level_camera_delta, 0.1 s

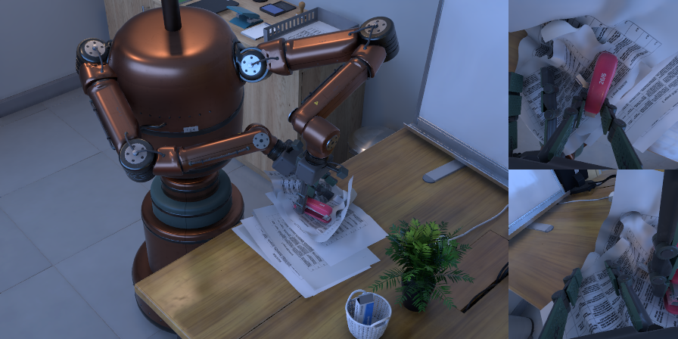R 203 1258 1611, 80 57 -18, -27 6 -96, 50. L 127 1249 1522, -13 98 14, -62 3 -78, 28. Camera 1296, -1 59 80, 100 2 0

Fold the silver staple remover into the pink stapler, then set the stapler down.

R500500500500500500500 L500500500500500500472
